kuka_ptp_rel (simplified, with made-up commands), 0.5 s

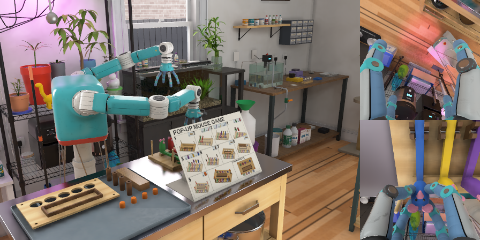R joints 76 39 -61 65 -99 94 63, 580 -227 1020, 0 0 -100, -91 42 0, 24, tips 0 -18 123, 19 0 124, 0 19 123, -18 0 124. L joints 106 29 -70 54 -78 106 -41, 541 95 1226, 0 0 -100, 0 -100 0, 126, tips 0 73 123, 73 0 123, 0 -73 123, -73 0 123. Torso joints 512. Base. Camera -110 -1872 1625, 33 90 -29, 94 -35 -2

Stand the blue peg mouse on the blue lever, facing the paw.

R: PTP_REL {A1 -1.11, A2 -0.39, A3 -0.49, A4 -0.18, A5 -0.60, A6 -1.32, A7 -0.13}
R: GRIP(8.6)
R: SET_index({index_x 0.0, index_y -1.0, index_z 0.0})
